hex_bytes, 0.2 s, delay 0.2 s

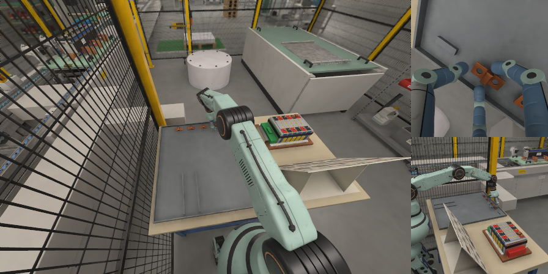R 78 672 671, 32 94 11, -94 34 -11, 38, tips 0 -26 147, 24 14 147, -24 14 146. Base. Camera 705, 0 77 64, 100 0 0

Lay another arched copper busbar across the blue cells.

800800800800800800C968007F37FC800800800800800800800800800
